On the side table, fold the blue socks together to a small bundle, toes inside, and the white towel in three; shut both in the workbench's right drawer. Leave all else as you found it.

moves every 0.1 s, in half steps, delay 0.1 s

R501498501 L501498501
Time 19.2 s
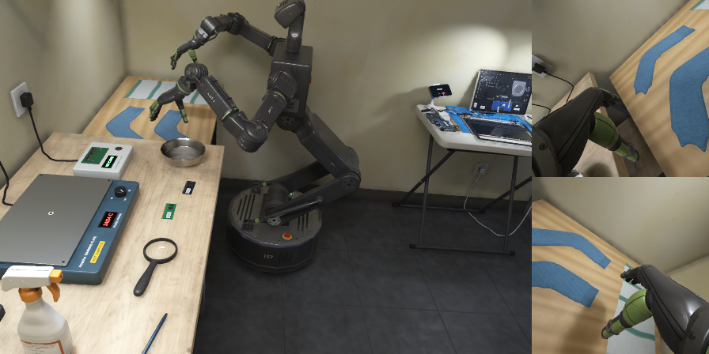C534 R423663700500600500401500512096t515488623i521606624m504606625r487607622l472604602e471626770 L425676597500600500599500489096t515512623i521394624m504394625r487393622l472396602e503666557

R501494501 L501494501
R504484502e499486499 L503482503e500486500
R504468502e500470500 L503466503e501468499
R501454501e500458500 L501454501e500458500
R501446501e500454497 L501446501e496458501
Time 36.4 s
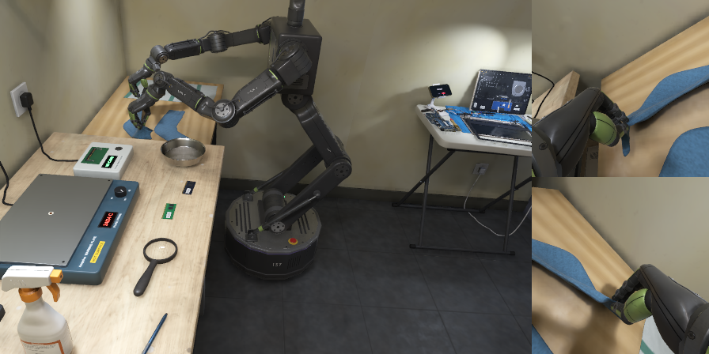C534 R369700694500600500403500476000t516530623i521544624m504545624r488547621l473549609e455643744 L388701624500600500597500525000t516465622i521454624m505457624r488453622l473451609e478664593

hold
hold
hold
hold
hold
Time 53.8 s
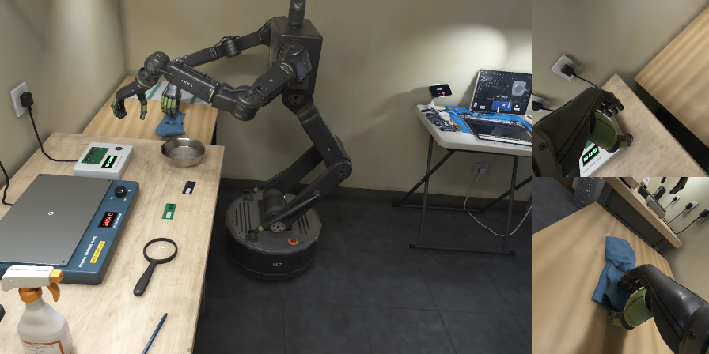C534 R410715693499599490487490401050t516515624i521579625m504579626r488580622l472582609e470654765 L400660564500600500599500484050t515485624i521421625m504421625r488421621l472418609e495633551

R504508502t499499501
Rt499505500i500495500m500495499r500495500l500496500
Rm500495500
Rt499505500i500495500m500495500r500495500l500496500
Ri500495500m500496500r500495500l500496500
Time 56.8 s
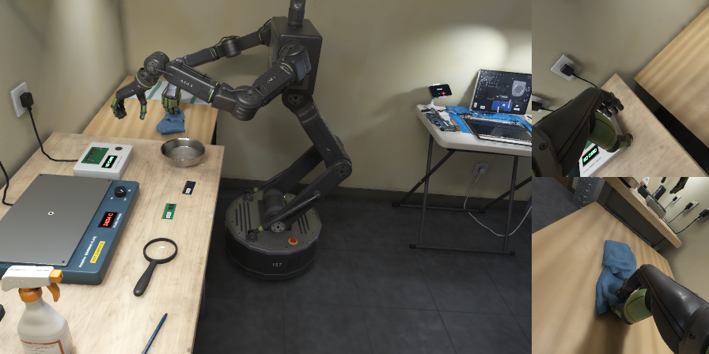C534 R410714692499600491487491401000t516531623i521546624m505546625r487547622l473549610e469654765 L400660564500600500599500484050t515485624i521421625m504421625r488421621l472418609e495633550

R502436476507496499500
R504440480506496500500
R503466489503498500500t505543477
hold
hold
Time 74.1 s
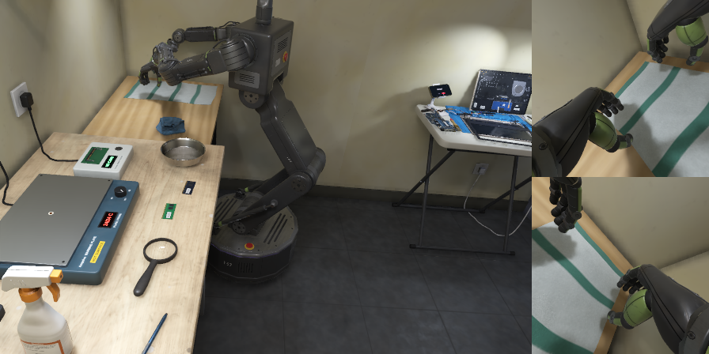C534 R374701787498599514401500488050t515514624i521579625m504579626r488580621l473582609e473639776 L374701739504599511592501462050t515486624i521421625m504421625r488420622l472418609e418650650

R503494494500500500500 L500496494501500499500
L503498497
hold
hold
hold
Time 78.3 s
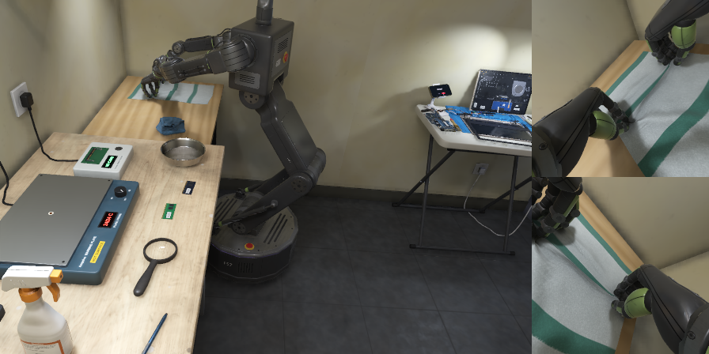C534 R374715786497599514401498489003t515536625i521558627m503549627r488548622l473549609e470646770 L374716739504599512592501461006t515462625i521452625m504430625r487452622l472451609e421650654

Ri500490498 Lt500492499
Rt500506499i500491498m501497498 Lt500493499
Rt501523492i499486494m501492495 Lt501489496i499503499m500501500r500493500l500494500
Rt504539481i498479490m502487492 Lt503473487i498513494m500507498r500493500l500492500
Rt507549470i497474486m502484491 Lt506460475i497522489m500511497
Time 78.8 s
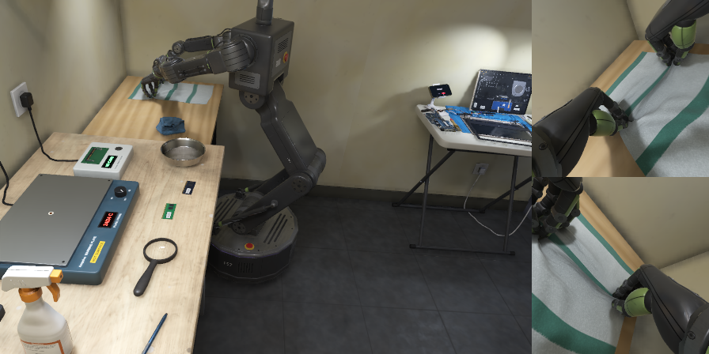C534 R374715786498599514401499489000t516538625i521551626m503547625r488547622l473549609e470646770 L374716739504599511592501461000t513455624i521449626m504431624r487447622l472447609e421650654

Lt508459472i497526486m500511496
Rt506546471i497474486m503489493 Lt510467477r500499500
R503506497 Lt509473481
Rt506546471 Lt510476483i498516490m501508498
hold
R504502496 L503496497
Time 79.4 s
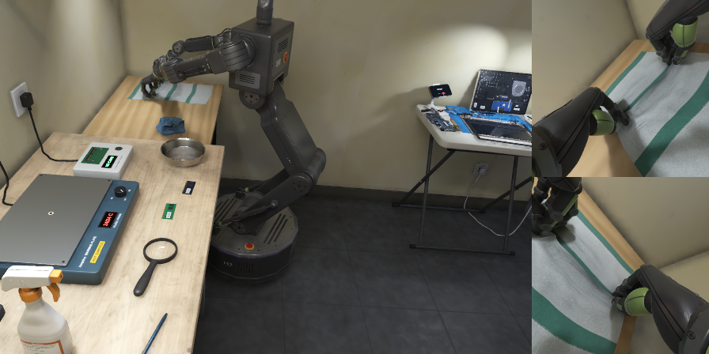C534 R374715787498599514401499489000t517540625i522552626m503545625r488547622l473549609e470646770 L374717739504599511592501461000t511439617i520459622m503434623r487446621l472444609e421650654

R510480496i497473485 L509476497
R517456495 L514452498
R520434495 L520434498
R521436494t504540477i497475488m502491494 L520436498i498515491e482472487
R514458495t503533484i498479491m502493496 L513460496t504515508i501495503m500503501r500504500l500505500e487476498
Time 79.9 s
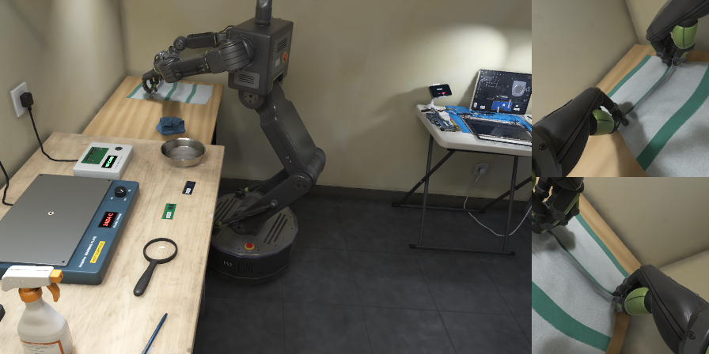C534 R377706786498599514401499489000t516541625i521553626m503545625r488547622l473549609e477641778 L377707740504599512592501462000t511439616i520459622m504434624r487445621l472444609e416646650

Rt502529486i498481492m502493496 L506486497t504516508i501491504l501504500
Rt501523490i498484494m500494497 Lt504516507m500503501r500503500l501503500
Lm500505500
Lm500505500
Lt505506502m500505500
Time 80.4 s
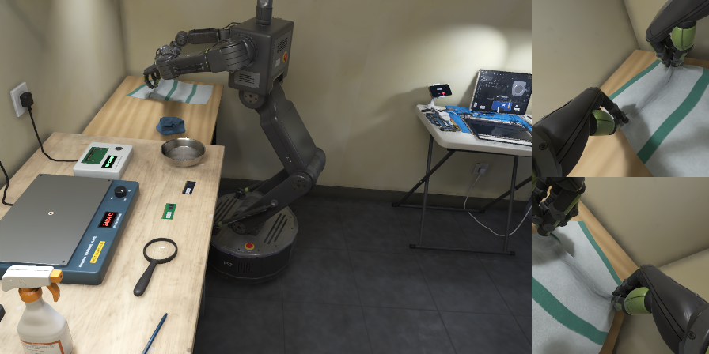C534 R378703786498599514401500489000t518541625i523554627m503544624r488547622l473549609e477641779 L377704740504599511592500462000t510451622i521453624m504438625r487449621l473447609e416645650

Lm500505500
Lm500506500
Lt504510502i501492502m500504500r500495500l500496500
L494500500t504521501i502477503m500490499r500482501l499484500
L486502502t504529501i502472503m500480499r500477501l499477500
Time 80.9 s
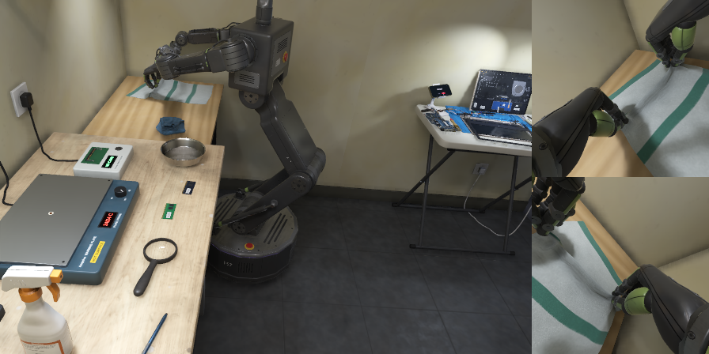C534 R378703786498599514401500489000t518541625i523554627m503544624r488547622l473549609e477641779 L377704740504599511592500462000t510456623i521453625m503444626r487447621l473445609e416645650

L481504504i500478500m501481499r500483500l500483501
L481504504i499487498r500489499l500488500
L482504501l501494499
L482502501
L489500500t501500501
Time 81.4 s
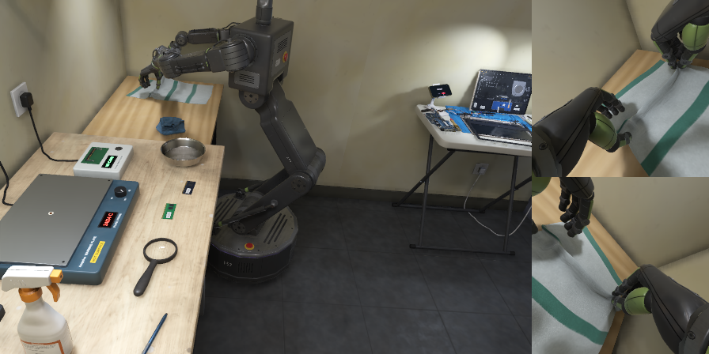C534 R378703786498599514401500489000t518541625i523554627m503544624r488547622l473549609e477641779 L372706741505599511592500462044t514483624i521424626m504424625r487424621l472422609e418645654

hold
hold
hold
hold
L500500497
L501522499
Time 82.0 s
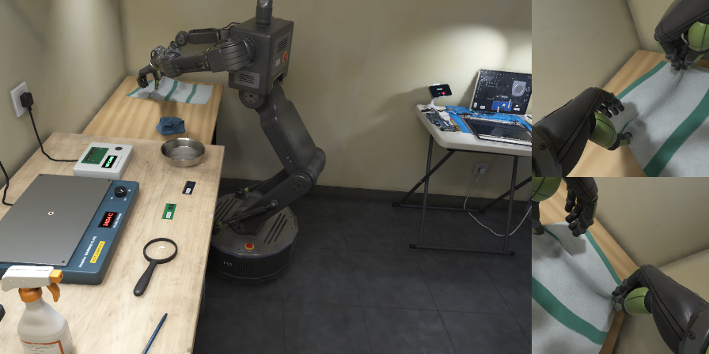C534 R378703786498599514401500489000t518541625i523554627m503544624r488547622l473549609e477641779 L371706741504599511592500462044t515482625i521424625m504423625r487423621l473421609e418644655

L501550499
L503556497
L502542496
L502520496
hold
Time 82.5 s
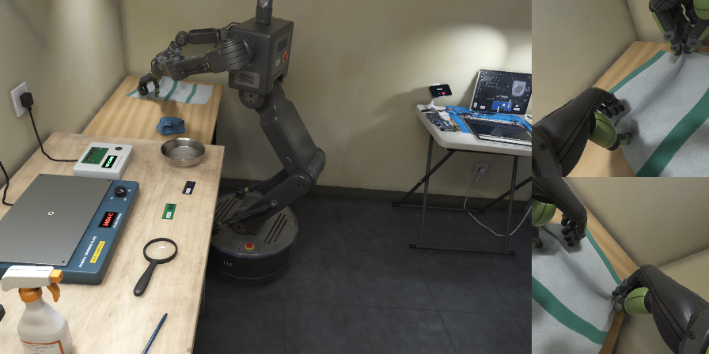C534 R379703786498599514401499489000t518541625i523554627m503544624r488547622l473549609e477641779 L371716741504599511592500461045t515483625i521424625m504424625r487423621l473421609e423648659

hold
Lt500500499m499500501
Lt500495499i500504500m499502501r500503500l500505500
Lt500494500i500505500m500504501r500505500l500506500
L503506494t500496500i500505500m500504501l500506500
Lt500496500i500505500m500504501r500505500l500506500
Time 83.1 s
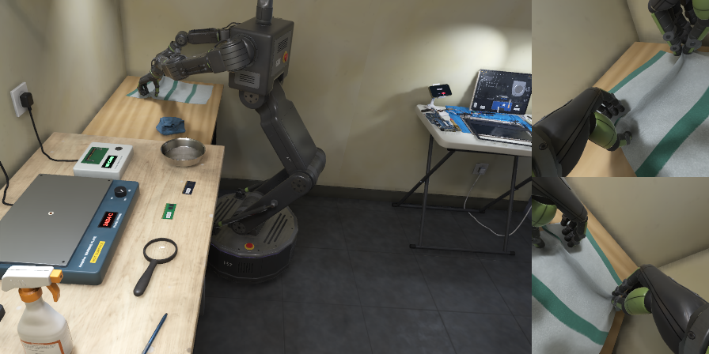C534 R378703786498599514401500489000t518541625i523554627m503544624r488547622l473549609e477641779 L370716742504599511592501461038t515479624i521427625m504425625r487427621l473426609e423648659

Lt500496500i500505500m500504500r500505500l500506500
Li500505500m500505500
Lt500496500i500505500r500505500l500505500
Lt500496500i500505500m500504500r500505500l500504500
Lt500496500i500505500m500504501l500504500
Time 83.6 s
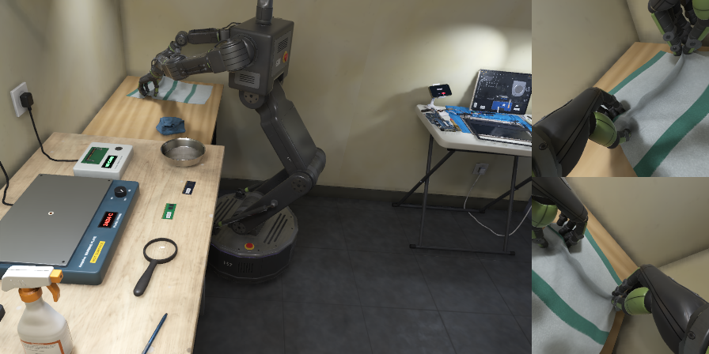C534 R378703786498599514401499489000t518541625i523554627m503544624r488547622l473549609e477641779 L371716742504599511592501461028t515475624i521435625m504430625r487434621l472434609e423648659

Lt500495500i500505500r500505500l500504500
Lt500495500i500505500m500504501r500505500l500504500
Lt500495500i500506500m500505500l500504500
Lt500495500i500506500r500505500l500504500
Lt500495500i500506500m500505500r500505500l500504500
